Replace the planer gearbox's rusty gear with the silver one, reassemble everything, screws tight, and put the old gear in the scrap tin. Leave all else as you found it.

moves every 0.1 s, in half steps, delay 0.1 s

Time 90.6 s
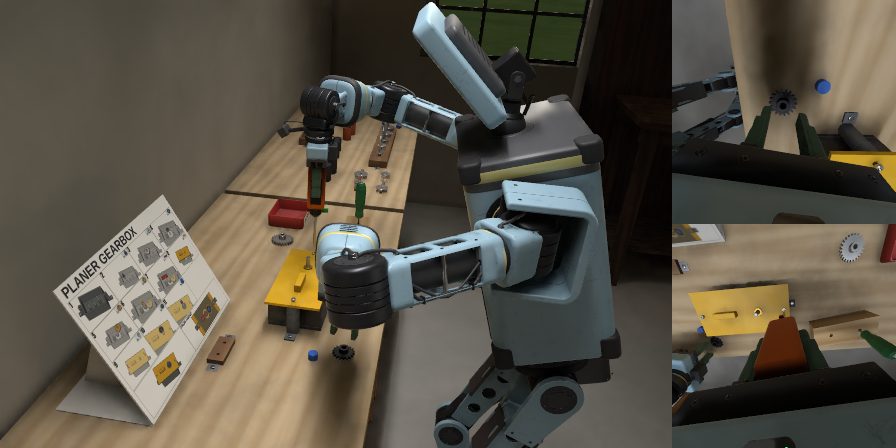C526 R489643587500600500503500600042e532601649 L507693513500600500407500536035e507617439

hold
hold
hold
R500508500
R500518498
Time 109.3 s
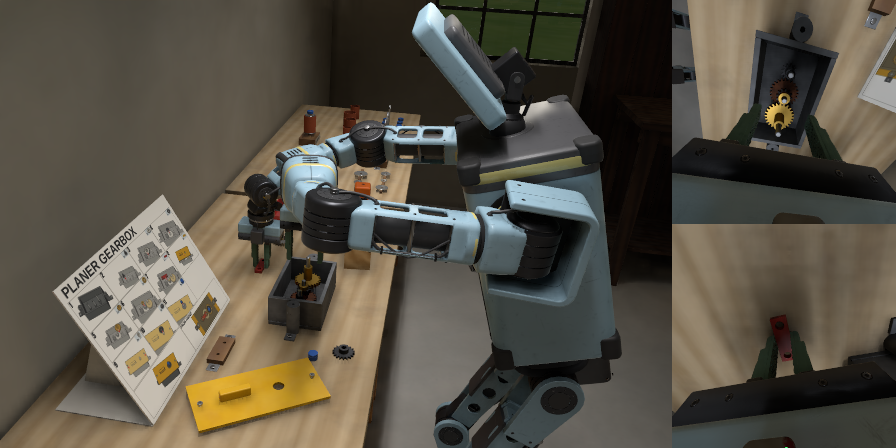C526 R454704602500600500599500484019e521624629 L483674558500600500401500516062e497610483

hold
R500502500500500500514 L500512500500500500474
L498526500
R500492500 L498548500
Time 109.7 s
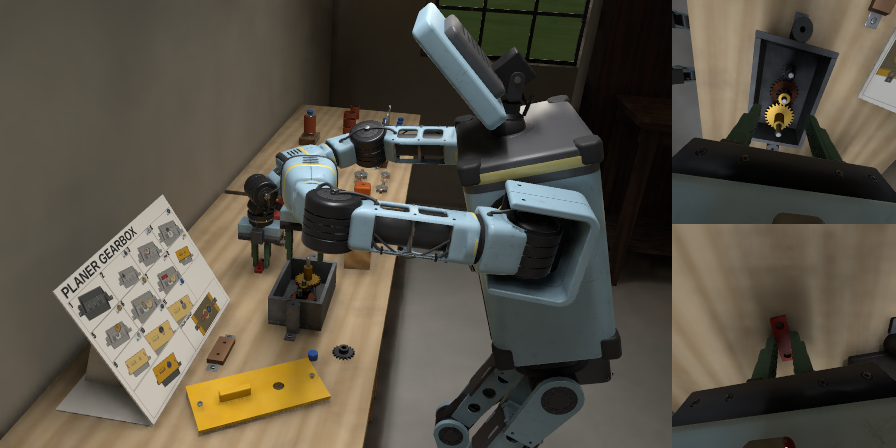C526 R454704602500600500599500484029e521624629 L484676558500600500401500516051e497612483

R500478500 L498564502
R500460500 L500566502502500500500
R500450500 L498556500e501526504
R500456500 L498538500
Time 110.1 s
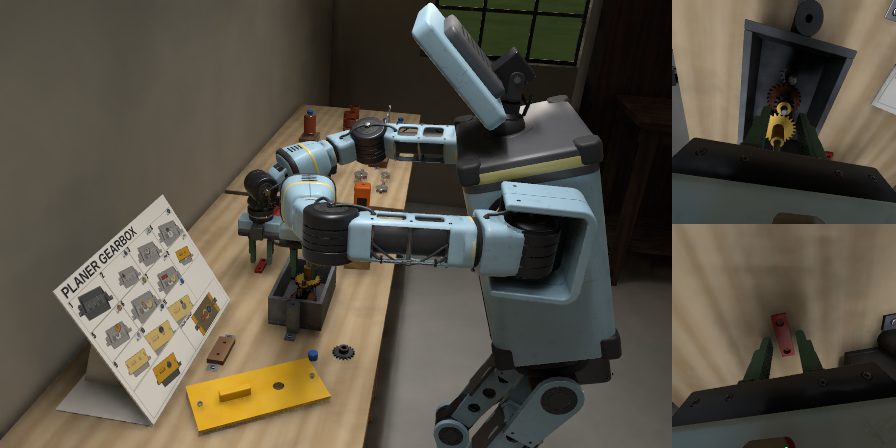C526 R454700602500600500599500484033e521621630 L483687558500600500401500517036e497618483

R502472500 L500524500
R500486500 L502512500
hold
L500500500
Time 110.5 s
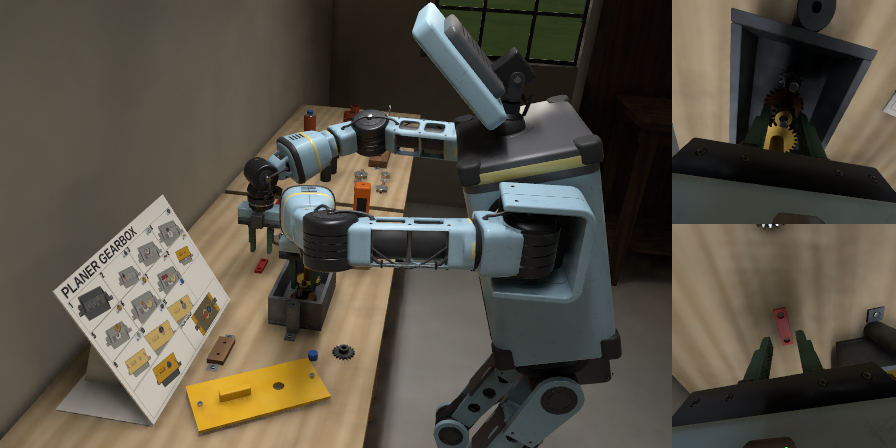C526 R454693602500600500599500484033e522617631 L483693558500600500401500517036e497620484

L500500500500500500464
hold
hold
hold
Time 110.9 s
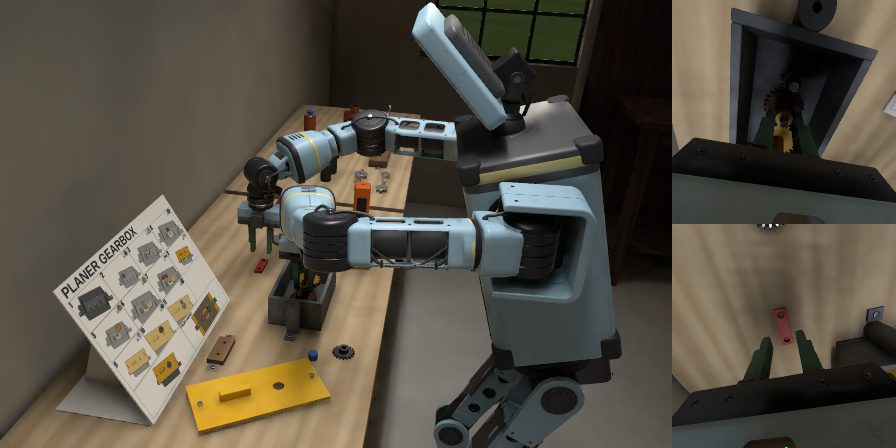C526 R454693602500600500599500484033e522617631 L483693558500600500401500516022e497620484

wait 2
L500484500
L500468500
L500452498
R502498500 L497446492500496500500
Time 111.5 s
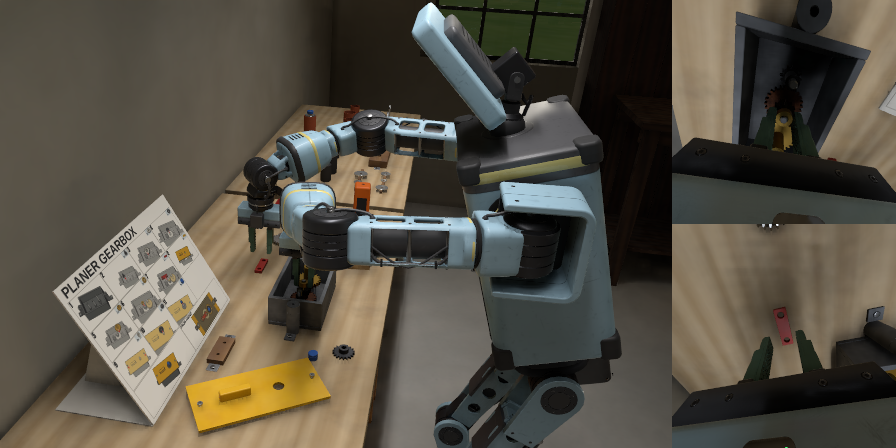C526 R454693602500600500599500484033e522617631 L483688558500600500401500517022e497617483

R504484497 L489460469500492500500
R509468490500500500529 L480482442500488498500e500484449
R529458467 L470500420500484498500e503490431
R554454444 L466506406500482500500
